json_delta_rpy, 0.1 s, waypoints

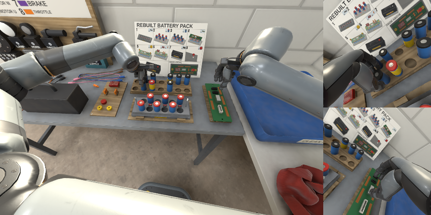R 559 -173 163, 0 -1 -100, 100 9 0, 37, tips 17 20 123, 26 73 125, 6 74 125, -13 40 67. L 617 194 77, -1 0 -100, -100 -9 1, 37, tips 17 -20 124, 26 -73 125, 6 -74 125, -13 -40 66. Base. Head 9 52. Camera 125 12 496, 61 10 -78, 16 -99 0

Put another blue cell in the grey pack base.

{"right": {"position": {"x": 0.0, "y": -0.2, "z": -0.8}, "rotation": {"roll": 0.0, "pitch": 0.0, "yaw": -0.3}, "thumb": {"thumb_x": 0.1, "thumb_y": 0.7, "thumb_z": 0.0}, "index": {"index_x": -0.3, "index_y": 0.0, "index_z": 0.0}, "middle": {"middle_x": 0.0, "middle_y": -0.7, "middle_z": 0.0}, "ring": {"ring_x": 0.0, "ring_y": 0.0, "ring_z": 0.1}}, "left": {"position": {"x": 0.0, "y": 0.1, "z": -0.1}, "rotation": {"roll": 0.0, "pitch": -0.2, "yaw": -0.1}, "grip": 0.24, "thumb": {"thumb_x": 0.0, "thumb_y": -9.0, "thumb_z": 0.0}, "index": {"index_x": -1.0, "index_y": 8.0, "index_z": 0.0}, "middle": {"middle_x": 0.0, "middle_y": 9.0, "middle_z": 0.0}, "ring": {"ring_x": -0.2, "ring_y": -0.2, "ring_z": -0.8}}, "head": {"pan": -0.6, "tilt": -0.1}}
